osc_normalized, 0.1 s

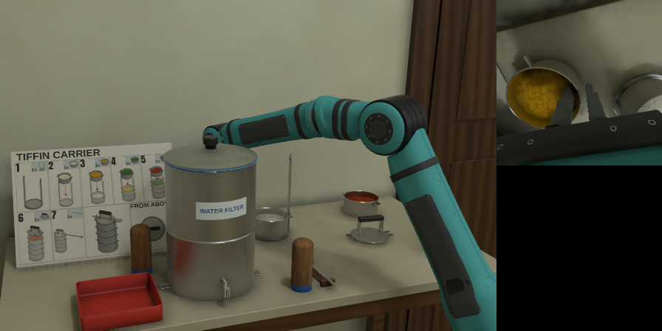R 774 463 51, 0 0 -100, 11 -99 0, 21. Base. Camera -800 772 679, 93 -23 -29, -24 -97 2

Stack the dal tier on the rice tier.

[0.000, 0.000, 0.000, 0.000, 0.000, 0.000, 0.92, 0.000, 0.000, 0.000]
